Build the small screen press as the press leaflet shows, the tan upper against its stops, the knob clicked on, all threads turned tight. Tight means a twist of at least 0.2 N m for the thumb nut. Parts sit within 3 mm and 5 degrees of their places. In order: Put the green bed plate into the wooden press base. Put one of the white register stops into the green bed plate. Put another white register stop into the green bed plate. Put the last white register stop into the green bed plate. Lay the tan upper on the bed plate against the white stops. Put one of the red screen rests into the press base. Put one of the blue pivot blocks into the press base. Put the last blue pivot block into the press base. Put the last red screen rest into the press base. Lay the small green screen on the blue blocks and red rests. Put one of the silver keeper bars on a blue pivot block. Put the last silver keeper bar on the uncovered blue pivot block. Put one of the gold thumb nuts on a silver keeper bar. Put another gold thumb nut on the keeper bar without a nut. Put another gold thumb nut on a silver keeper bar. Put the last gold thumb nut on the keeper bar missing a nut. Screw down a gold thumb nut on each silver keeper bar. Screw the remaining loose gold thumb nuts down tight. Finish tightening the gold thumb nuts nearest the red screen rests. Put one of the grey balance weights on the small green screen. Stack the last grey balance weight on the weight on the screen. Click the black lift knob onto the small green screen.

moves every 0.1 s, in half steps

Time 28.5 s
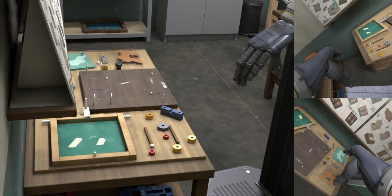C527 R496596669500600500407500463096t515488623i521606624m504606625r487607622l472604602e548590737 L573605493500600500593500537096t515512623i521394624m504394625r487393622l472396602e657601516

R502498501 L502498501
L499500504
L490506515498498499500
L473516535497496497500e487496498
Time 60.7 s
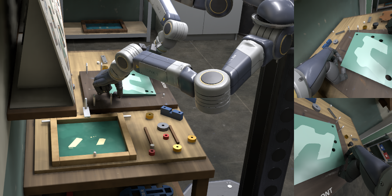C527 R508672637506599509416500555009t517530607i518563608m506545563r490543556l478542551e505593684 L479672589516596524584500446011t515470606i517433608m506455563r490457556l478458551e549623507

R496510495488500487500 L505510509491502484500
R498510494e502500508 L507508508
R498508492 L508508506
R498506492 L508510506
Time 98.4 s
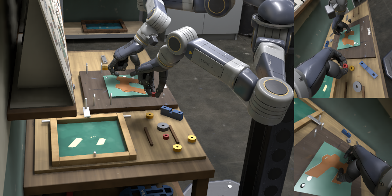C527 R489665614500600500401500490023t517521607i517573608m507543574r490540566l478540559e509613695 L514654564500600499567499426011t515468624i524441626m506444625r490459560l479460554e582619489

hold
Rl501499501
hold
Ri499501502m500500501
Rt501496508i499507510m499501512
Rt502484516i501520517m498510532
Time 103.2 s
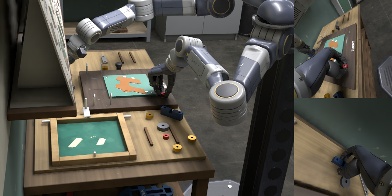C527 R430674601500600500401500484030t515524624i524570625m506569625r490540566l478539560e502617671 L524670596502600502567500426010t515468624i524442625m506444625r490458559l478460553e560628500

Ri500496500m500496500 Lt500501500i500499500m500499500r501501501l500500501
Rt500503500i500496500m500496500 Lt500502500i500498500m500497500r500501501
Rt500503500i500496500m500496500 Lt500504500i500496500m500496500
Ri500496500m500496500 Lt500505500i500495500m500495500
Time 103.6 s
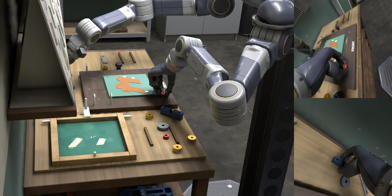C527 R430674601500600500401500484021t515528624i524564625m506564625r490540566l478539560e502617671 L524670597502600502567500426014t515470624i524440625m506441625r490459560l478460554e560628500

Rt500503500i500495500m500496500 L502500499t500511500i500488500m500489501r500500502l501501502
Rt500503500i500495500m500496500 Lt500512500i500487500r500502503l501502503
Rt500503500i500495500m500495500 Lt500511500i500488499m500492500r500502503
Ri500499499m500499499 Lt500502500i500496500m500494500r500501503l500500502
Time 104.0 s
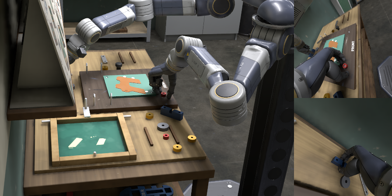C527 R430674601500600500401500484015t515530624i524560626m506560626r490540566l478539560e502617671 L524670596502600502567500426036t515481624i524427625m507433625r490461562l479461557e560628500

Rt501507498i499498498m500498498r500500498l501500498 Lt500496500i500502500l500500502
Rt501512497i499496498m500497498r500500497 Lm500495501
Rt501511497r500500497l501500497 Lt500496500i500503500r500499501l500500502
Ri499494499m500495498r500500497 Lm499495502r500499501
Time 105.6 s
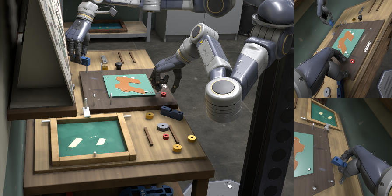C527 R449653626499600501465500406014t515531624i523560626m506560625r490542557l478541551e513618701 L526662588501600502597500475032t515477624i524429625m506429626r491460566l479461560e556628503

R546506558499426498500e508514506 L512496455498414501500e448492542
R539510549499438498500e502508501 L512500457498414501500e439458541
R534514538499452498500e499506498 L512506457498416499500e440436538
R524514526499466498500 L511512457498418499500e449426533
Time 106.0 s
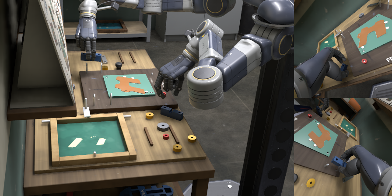C527 R457656636499600500511500401014t515531624i523560626m506560625r490542556l478541551e514620703 L528662578500600502592499538032t515477624i524429625m506429626r491460566l479461560e544621511

R515510515500478500500 L509516460496422499500e457420531
R510506505502490499500 L508516464496434499500e470432527
L509514472498448499500e484456515
R504498499 L507510481499464498500e492472509
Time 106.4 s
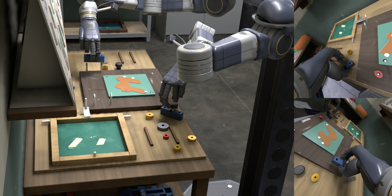C527 R459657639500600500521500402014t515531624i523560626m506560625r490542556l478541551e514621703 L529666570500600500562500578032t515477624i524429625m506429626r491460566l479461560e538607516

L505506488500478500500e495482506
L504502493500490500500e500492500
L503500497
hold
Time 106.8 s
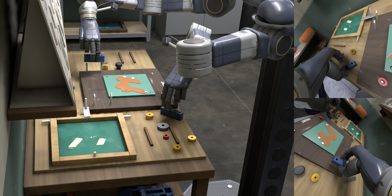C527 R459657639500600500520500402014t515531624i523560626m506560625r490542556l478541551e514621703 L530666569500600500554500584032t515477624i524429625m506429626r491460566l479461560e537605517

hold
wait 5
R502506499499498496500 L503510497
R502514499500496492500t500510497m500496499r500501500 L507522494e501492502
R499514498 L505526496e497490505
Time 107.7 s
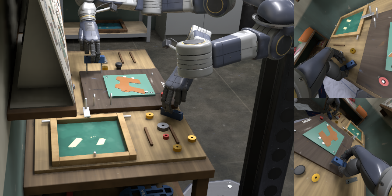C527 R459659639503600500522499402014t515532624i523560626m506560625r490542556l478541551e513621701 L530669568500600500554500584032t515477624i524429625m506429626r491460566l479461560e537605517

R501510498 L502522499e496490507
L502520499e496490509
R502500501 L502514499e497488503
L502508499e499494502
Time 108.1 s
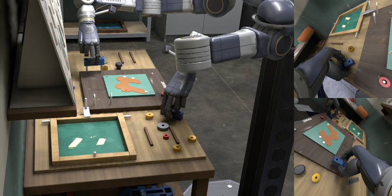C527 R459661639504600500522499402014t515532624i523560626m506560625r490543556l478541551e513622701 L530674568500600500554500584032t515477624i524429625m506429626r491460566l479461560e536603518

hold
hold
hold
R504512499
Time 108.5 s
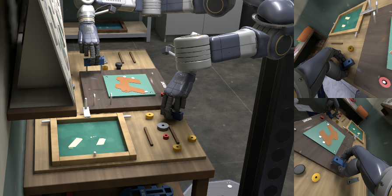C527 R459661639504600500522499402014t515532624i523560626m506561625r490543556l478541551e513622701 L530674568500600500554500584032t515477624i524429625m506429626r491460566l479461560e536602519

R504528499
R502534499
R502532499
R502524499
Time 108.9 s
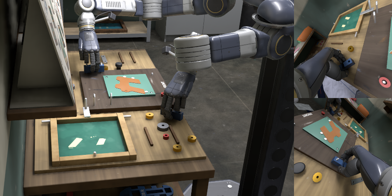C527 R459669639504600500522499402014t515531624i523560626m506560625r490543556l478541551e514626700 L530674568500600500554500584032t515477624i524429625m506429626r491460566l479461560e536602519

R504514499
hold
R502500499
hold
hold
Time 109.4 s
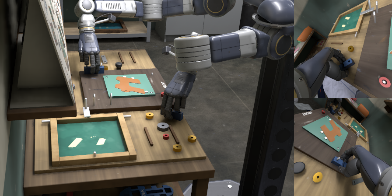C527 R459670639504600500522499402014t515531624i523560626m506560625r490543556l478541551e514627700 L530674568500600500554500584032t515477624i524429625m506429626r491460566l479461560e536602519

R502502499t501505499i500497499m500498499 Lt500496500i500504500m500506499
Rt500501500i500499500m500499500
Rt500499500i500502500m500502500 Lt500496500i500504500m500505500
Rt500497500i500503500m500503500 Lt500496500i500504500m500504500
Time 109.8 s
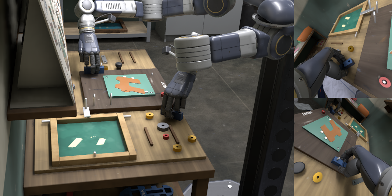C527 R459670639504600500522499402017t515530624i524561626m506561625r490543556l478541551e514627700 L530674568500600500554500584023t515473624i524434625m506435625r491460566l479461560e536602519

Rt500496500i500504500m500504500 Lt500496500i500504500m500504500
Rt500494500i500508500m500507500r500499502l500499501 Lt500496500i500504500m500505500
Rt500497500m500506500r500498504l501497503 Lt500496500i500504500m500505500
Rr500499503l501498505 Lt500501500i500504500m500499500
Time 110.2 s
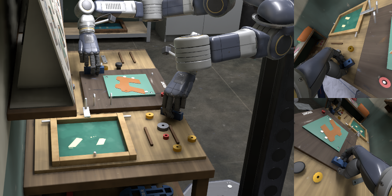C527 R459670639504600500522499402029t515525624i524569626m506568625r490541559l479539553e514627700 L530674568500600500554500584015t515469625i524438625m506439626r491460566l479461560e536602519

Rr500499506 Li500505500
Rr500499505l500500502 Lt500497499i500501500m500503499
Rr500499505l500500502 Lt501491498i499501499m500506499r500500499l500500499
Rr500500502 Lt501486497i499503499m500507498r500500497l501500497
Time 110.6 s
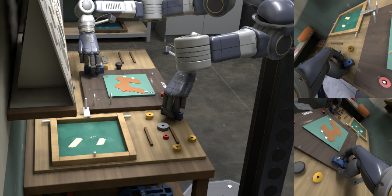C527 R459670639504600500522499402030t515525624i524570626m506569625r490540565l478539557e514627700 L530674568500600500554500584014t515469624i524439625m506440626r491460565l479461559e536602519

Rr500500502l501500502 L502488499i499504499e501484498
Rr500500501 L500470500500502500500i499505498m499506497r500500497l501499497e502454501
Rl500500502 L490446501500516500500m499507497r499500497l501500497e515418500
L472424504500536500500l500500498e537404477
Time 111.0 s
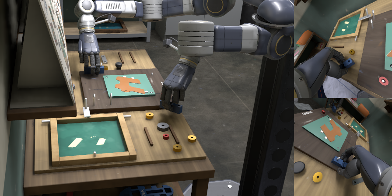C527 R459670639504600500522499402030t515525624i524570626m506569625r490540566l479539559e514627700 L528665568500600500561500579013t516468624i523439625m506440625r490460561l479461555e537592519

R504486499 L456424506500554500500r500500497l500500498e556424455
R504466499 L443442506500570500500e566470435
R504448499 L435464506500578500500r500499497l500499498e569508424
R509442502 L433480507500582500500e568534426
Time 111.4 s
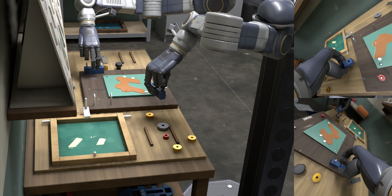C527 R460662639503600500522499402030t515525624i524570626m506569625r490540566l478539559e514624701 L515654570501600499593499537013t516468625i523439625m506440625r490459558l479460553e551584507

R533446513 L433490507501582502500
R574458533501500502500e543498561 L434496509502580501500r500499499l500499499
R603472547499502502500e570510582 L438498510502578501500
R615486552499502502500 L442498508502572501500
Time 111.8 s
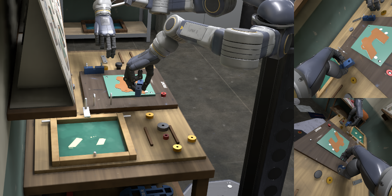C527 R476654646501600500521500402030t515525624i524570626m506569625r490540566l478539559e523623713 L501653572501600499597499477013t516468625i523439625m506440625r490458557l478459552e562590497

R608496548501502502500 L443500506501566502500t500489497r499499499l500499499
R588500539 L445502505502564501500
R565502529500502500500e555516530 L447502505502562501500
R545500518e539510520 L449502504501560502500
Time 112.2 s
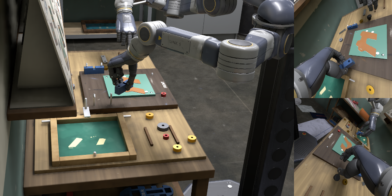C527 R493654654500600500520500402030t515525624i524570626m506569625r490540566l478539559e539629724 L488654573500600500576500435013t515468625i523439625m506440625r490458556l478458551e560597496

R526500509e519504509 L450504506500562500500
R511500503e505500503 L446504507500566500500
L450508508501564502500
L459512508501554502500
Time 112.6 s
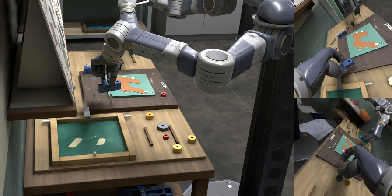C527 R495654655500600500520500402030t515525624i524570626m506569625r490540566l478539559e542629725 L477655575501600500538500408013t515468625i523439625m506440625r490458556l478458551e549608504

L470512505501540502500
L482508501501528502500
L491504498498516501500t499489496i500504499r500499500
L498502499
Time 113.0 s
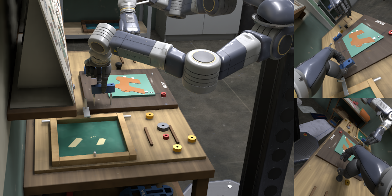C527 R495654655500600500520500402030t515525624i524570626m506569625r490540566l478539559e542629725 L473657575500600500521500402013t515468624i523439625m506440625r490457556l478458551e542612511

hold
hold
hold
hold
L502504499501504502500
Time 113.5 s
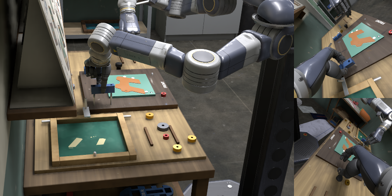C527 R495654655500600500520500402030t515525624i524570626m506569625r490540566l478539559e542629725 L473657575500600500521500402013t515468624i524439625m506440625r490457556l478458551e542612512

L502510501502506501500
L502512501
L502510499500502500500
L502506499
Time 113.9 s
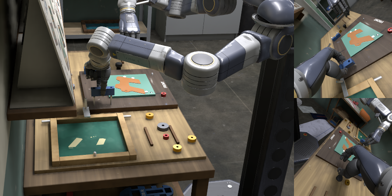C527 R495654655500600500520500402030t515525624i524570626m506569625r490540566l478539559e542629725 L473660575500600501518501402013t515468624i524439625m506440625r490457556l478458551e542614512

hold
hold
hold
L502512499
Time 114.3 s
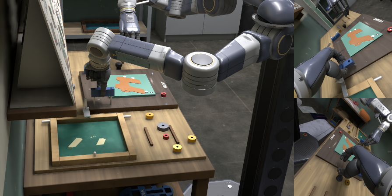C527 R495654655500600500520500402030t515525624i524570626m506569625r490540566l478539559e542629725 L473661575500600500518500402013t515468624i524439625m506440625r490457556l478458551e542614512

L502528499e501510502
L502534499e502512501
L502532499
L502524499
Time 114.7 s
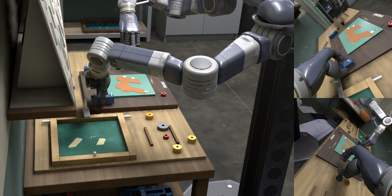C527 R495654655500600500520500402030t515525624i524570626m506569625r490540566l478539559e542629725 L472668575500600500518500402013t515468624i524439625m506440625r490457556l478458551e542617513

L502516499
hold
hold
Lt500492498i500503499m500505498
Lt500497499i500501499m500502499
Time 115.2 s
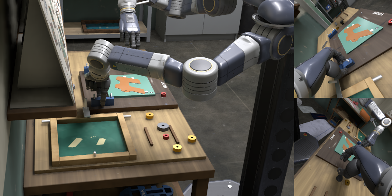C527 R495654655500600500520500402030t515525624i524570626m506569625r490540566l478539559e542629725 L472669575500600500518500402013t515469624i524439625m506440625r490457556l478458551e542618513

Lt500501500i500499500m500499500
Lt500502500i500498500m500498500
Lt500503500i500496500m500496500
Lt500504500i500495500m500496500
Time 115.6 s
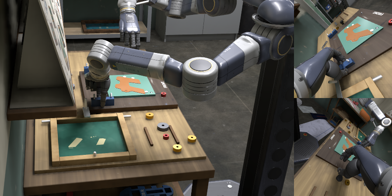C527 R495654655500600500520500402030t515525624i524570626m506569625r490540566l478539559e542629725 L472670575500600500518500402020t515472624i524436625m506437625r490457556l478458551e542618513

Lt500505500i500494500m500493500r500502503l501502502
Lt500503500r500501503l500501503
Lr500502507l501502505
Lr500500504l500501503
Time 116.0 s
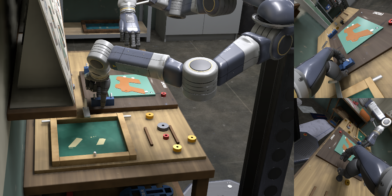C527 R495654655500600500520500402030t515525624i524570626m506569625r490540566l478539559e542629725 L472670575500600500518500402029t515475624i524431625m506431625r490459561l478460555e542618513

Lr500500504l501502503
Lr500500502l501501503
L504496499r500500502
L504478499r500500502
L502456499l500500501
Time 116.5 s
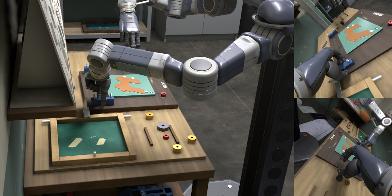C527 R495654655500600500520500402030t515525624i524570626m506569625r490540566l478539559e542629725 L473668575500600500518500402029t515476624i524431625m506431625r490459565l479461559e542617513

L502444499r500501501e496470499
L504440499e496468499
L505440496e498470499
L512448492500496500500e505474490
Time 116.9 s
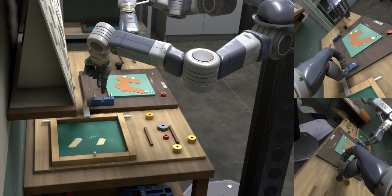C527 R495654655500600500520500402030t515525624i524570626m506569625r490540566l478539559e542629725 L473655575500600500518500402029t515476624i524431625m506431625r490460566l479461559e542611512

L539476470500488500500e534492461
L569510445500480500500e575508428
L589528426502474499500e605516416
L601536419502470499500e623522421
